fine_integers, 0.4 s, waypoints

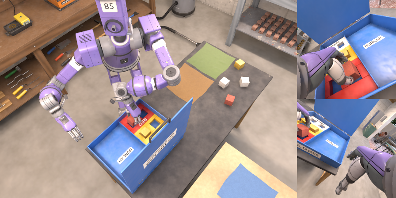R 431 -390 179, 0 0 -100, 91 42 0, 96, tips 15 -12 123, 21 106 124, 4 106 125, -13 107 122. L 421 -60 84, -4 -13 -99, -87 -48 9, 44, tips 16 -16 124, 24 -75 125, 7 -75 125, -10 -43 56. Base. Camera 1097 -105 1300, -54 12 -83, 31 95 -6
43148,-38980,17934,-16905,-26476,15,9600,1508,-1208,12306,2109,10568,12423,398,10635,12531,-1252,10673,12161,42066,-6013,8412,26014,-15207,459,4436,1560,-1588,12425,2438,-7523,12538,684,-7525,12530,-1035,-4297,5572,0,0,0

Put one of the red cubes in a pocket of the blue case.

43112,-38994,17922,-16941,-26531,10,9600,1492,-1200,12307,2112,10562,12425,393,10631,12533,-1256,10666,12164,41854,-6150,7710,26012,-15204,463,2868,1706,-4188,11823,2295,-6246,12273,587,-6363,12253,-1033,-4300,5565,-6,-11,0
